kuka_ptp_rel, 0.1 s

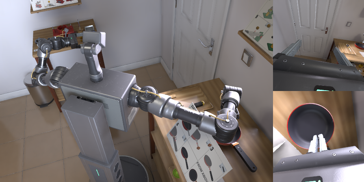R joints 99 102 -102 108 -83 -14 -107, 284 -674 973, 10 -18 -98, 38 -90 21, 8. L joints 21 54 28 125 -70 11 -103, 495 349 1241, 67 -72 -15, -74 -66 -12, 110. Torso joints 793. Base. Camera -673 -568 2162, 63 31 -71, 37 -92 -7

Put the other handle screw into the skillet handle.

R: PTP_REL {A1 -5.22, A2 1.42, A3 3.51, A4 -3.17, A5 1.31, A6 2.73, A7 -7.62}
R: GRIP(0.1)
L: PTP_REL {A1 0.18, A2 0.17, A3 -0.14, A4 -0.09, A5 0.07, A6 0.05, A7 0.14}
SET_torso({t1 -1.4})
